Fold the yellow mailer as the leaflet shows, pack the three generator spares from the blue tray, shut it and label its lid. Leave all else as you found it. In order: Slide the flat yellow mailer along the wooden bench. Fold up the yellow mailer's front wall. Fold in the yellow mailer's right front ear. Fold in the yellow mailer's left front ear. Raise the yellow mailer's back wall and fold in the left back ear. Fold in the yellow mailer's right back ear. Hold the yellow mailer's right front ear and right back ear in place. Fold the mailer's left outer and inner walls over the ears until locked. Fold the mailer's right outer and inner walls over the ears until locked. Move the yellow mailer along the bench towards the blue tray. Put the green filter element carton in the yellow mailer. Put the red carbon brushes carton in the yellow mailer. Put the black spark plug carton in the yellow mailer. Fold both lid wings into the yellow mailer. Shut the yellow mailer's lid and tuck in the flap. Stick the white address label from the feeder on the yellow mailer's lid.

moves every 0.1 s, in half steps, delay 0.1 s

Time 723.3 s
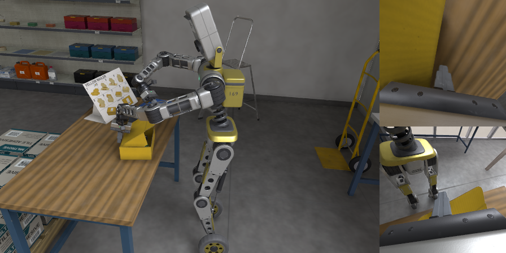C528 R463673614564562455469467411000e461622701 L402720605479598500402479498000e462648555

R502524466501500503500e492532474 Le497494501
R506540490502498504500
R508546502507494509500
R510548506511490516500
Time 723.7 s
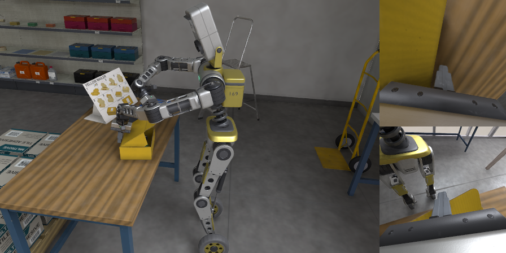C528 R464677607563563455470467410000e459628695 L402720605479598500402479498000e462647555

R500552507513490524500
R494552506513490529500
R480554507514492532500
R465552507515492533500
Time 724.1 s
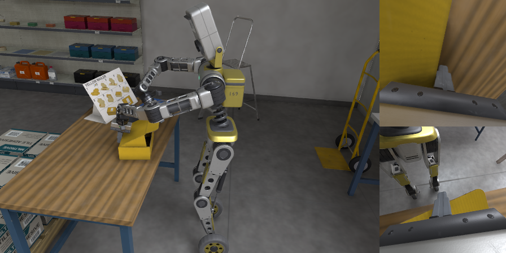C528 R467688608556576466482471406000e458627692 L401720605479598500402479498000e462647555

R447544508515494537500e494468471
R437530509516494540500e494458466
R433516507516496540500e496458467
R432504504515498537500e498462468
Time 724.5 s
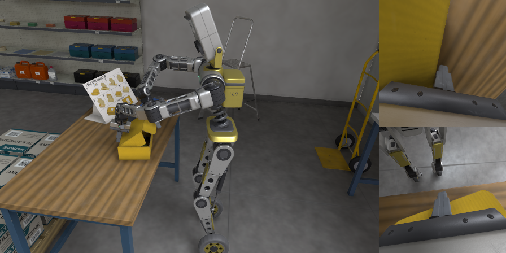C528 R460697609538590478495479402000e457622686 L401718605480598500402480497000e462647556

R433498502515498533500
R439494501513498529500
R454490498 L506530501
R473496498502500508500 L506542501
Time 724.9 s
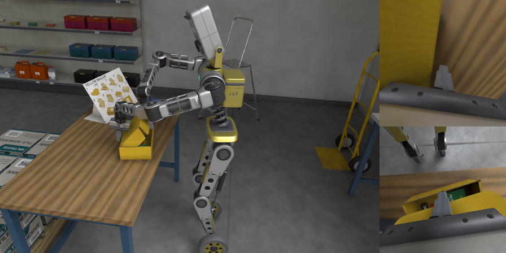C528 R449698609517598489500489401000e456615679 L401717605482598501402482497000e461646556

R487508499499500509500 L504546500
R496516500499500513500 L500544500
R500524500500500516500 L494526499
R500526500500500516500 L494528499
